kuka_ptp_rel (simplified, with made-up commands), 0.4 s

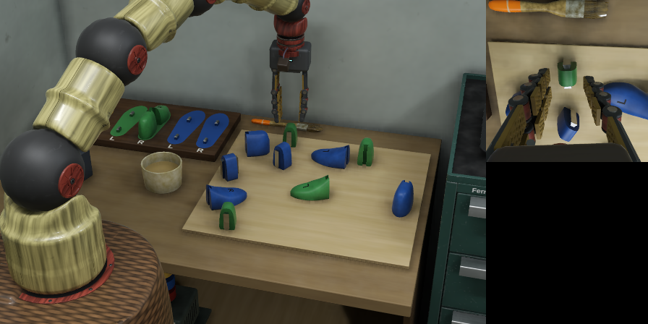R joints 16 57 12 50 0 61 -20, 802 -218 880, 1 0 -100, 7 -100 0, 44. Torso joints 225. Base. Camera -886 -600 1822, 81 24 -53, 27 -96 -2

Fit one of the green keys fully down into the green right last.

PTP_REL {A1 0.17, A2 2.30, A3 0.34, A4 -1.13, A5 0.50, A6 -1.05, A7 -0.41}
